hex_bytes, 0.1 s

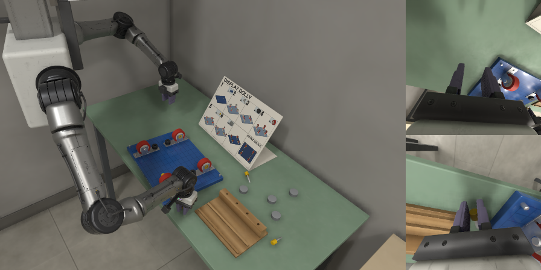R -20 1024 776, 1 100 0, -89 1 45, 17. L -128 903 1379, 0 100 0, 76 0 -65, 36. Base. Camera 1052, 4 63 77, 100 -6 0

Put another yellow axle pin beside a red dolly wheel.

7F281571C8067FC7C7D668008008008008008009DE800800800
